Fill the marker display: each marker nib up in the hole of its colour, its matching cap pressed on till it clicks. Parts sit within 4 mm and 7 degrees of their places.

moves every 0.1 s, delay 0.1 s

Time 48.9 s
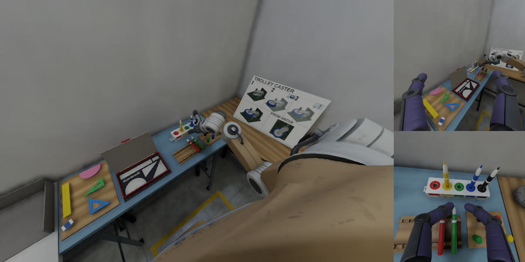C546 R494631383468576556581491559020t500481646i500518646e552608301 L389568250526508596596493474126t500575646i500426647e407586148 E463546

R494498480485501487500
R493501482485501486500
R493504484485501486500
R494506487485501487500
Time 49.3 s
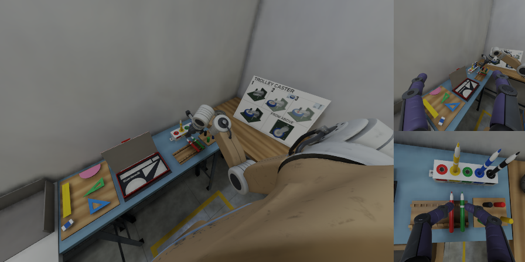C546 R492632375485591539580488559020t500481646i500518646e537605304 L389568250526507596596493474126t500575646i500426647e408586148 E463546

R495508489486501487500
R497510492487501488500
R499512495487501489500
R500512498489500490500
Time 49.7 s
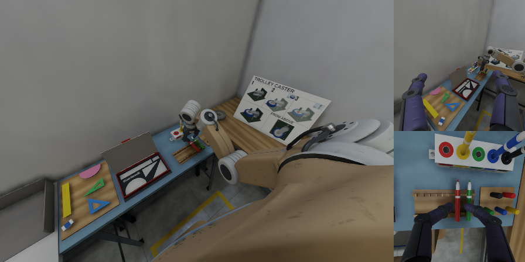C546 R491637371502598520578486561020t500481646i500518646e530599310 L389568250526508596596493474126t500575646i500426647e408586148 E463546

R501510500492500492500
R501506500495501495500
R501504500497501498500
R501501499499500499500
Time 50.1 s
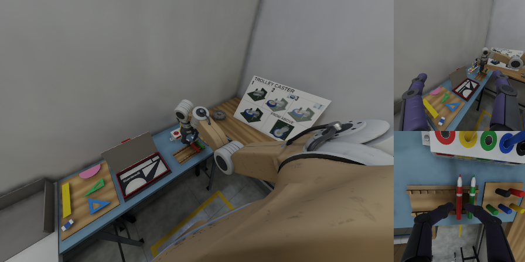C546 R491641371511599512577484561020t500481646i500518646e528595315 L389568250526508596596493474126t500575646i500426647e408586148 E463546

hold
hold
hold
hold
R501503501497500499500
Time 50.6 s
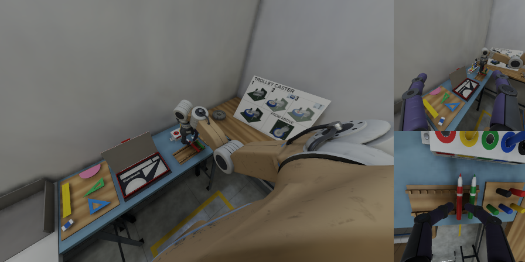C546 R491641371511599512577484562020t500481646i500518646e528595315 L389568250526507596596493474126t500575646i500426647e408586148 E463546

R501507501495500497500
R501509502494500495500
R502510502493501495500
R502510502494501495500
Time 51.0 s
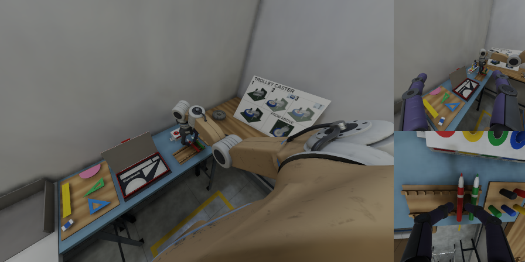C546 R491645371517599504576484563020t500481646i500518646e526592319 L389568250526507596596493474126t500575646i500426647e408586148 E463546

R503510502495501496500
R503509501497500498500
R503507500t500506500i500495500
R502504500
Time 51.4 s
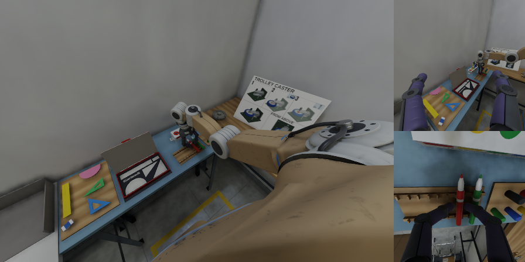C546 R492650372522598497576485563018t500483646i500517646e524586324 L389568250526508596596493474126t500575646i500426647e408586147 E463546

Rt500506500
Rt500506500
Rt500506498i500492497
R502500499t500510495i500483493
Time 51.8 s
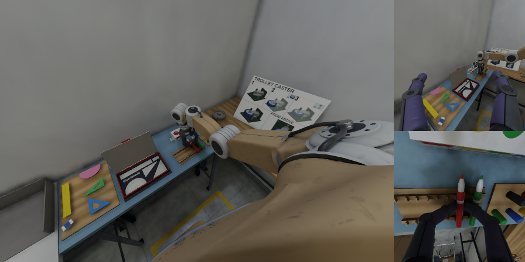C546 R491650372521598498576485563011t500488647i500515647e524586324 L389568250526507596596493474126t500575646i500426647e408586148 E463546

R502498499t500514492i500476488
R501490498502500502500i500477489
R499482497504499504500t500514493i500477489
R499478496506499505500
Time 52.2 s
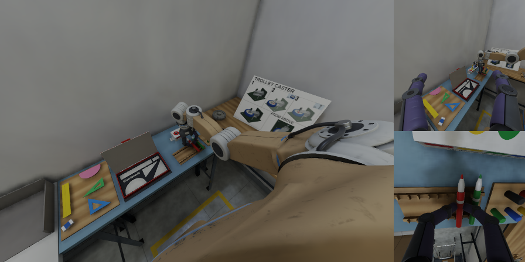C546 R491648371520598500576485563008t500489646i500513646e524587323 L389568250526508596596493474126t500575646i500426647e408586147 E463546

R500478496507499506500
R501483497507499506500
R501488498505499504500
R501493498
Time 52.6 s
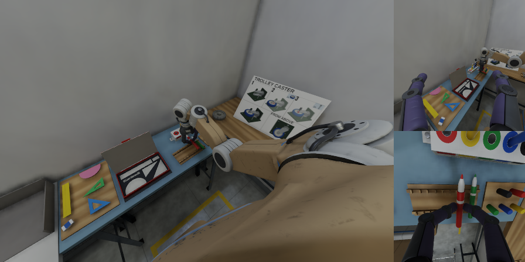C546 R490640371511599511576485563008t500489646i500513646e527595315 L389568250526507596596493474126t500575646i500426647e408586148 E463546

hold
R502499500
hold
hold
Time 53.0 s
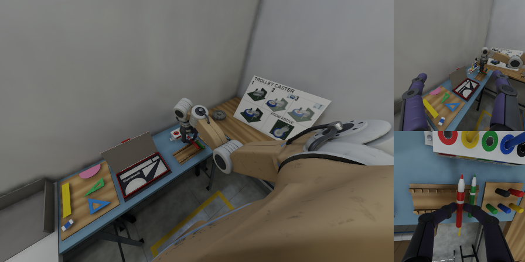C546 R490639371511599511576485563008t500489646i500513646e527595315 L389568250526507596596493474126t500575646i500426647e408586148 E463546

hold
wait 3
R501493499503500503500
R500486498506499506500e499507490
R499480499510499509500e499509485
